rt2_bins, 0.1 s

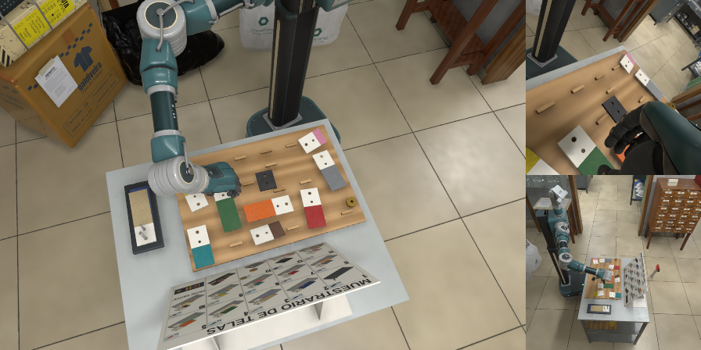R 344 -552 109, 2 -7 -100, -4 100 -7, 21, tips 15 29 124, 21 65 126, 4 65 125, -12 65 122, -27 67 109. Base. Camera 694 -665 946, -35 25 -90, 53 85 3

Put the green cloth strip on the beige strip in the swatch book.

0 128 130 120 131 130 113 199 128 128 128 128 128 128 128 128 128 128 128 128 128 128 128 128 128 128
